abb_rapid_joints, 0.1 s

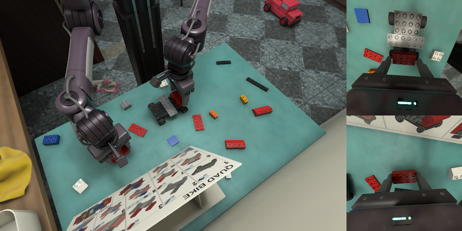R joints -10 -1 27 96 -41 -85 2, 360 -343 29, 0 0 -100, 21 -98 0, 63. L joints -2 2 -48 94 -18 -92 -26, 297 -61 60, 0 1 -100, -100 3 0, 71. Torso joints 820. Base. Camera 627 -283 644, -41 24 -88, 54 84 -2
T_ROB_R: MoveAbsJ [-10.2,-1.5,27.3,96.3,-40.9,-85.1,1.6], vmax, fine, tool0;
T_ROB_R: g_MoveTo 62.5;
T_ROB_L: MoveAbsJ [-2.2,1.7,-47.7,94.2,-17.9,-91.7,-26.0], vmax, fine, tool0;
T_ROB_L: g_MoveTo 70.5;
Set_torso [820.3];
Set_base [0.0,0.0,0.0];

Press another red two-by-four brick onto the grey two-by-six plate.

T_ROB_R: MoveAbsJ [-12.6,-4.1,26.0,101.7,-47.0,-87.6,-3.7], vmax, fine, tool0;
T_ROB_R: g_MoveTo 51.8;
T_ROB_L: MoveAbsJ [-7.0,4.9,-43.5,101.9,-17.4,-93.7,-25.6], vmax, fine, tool0;
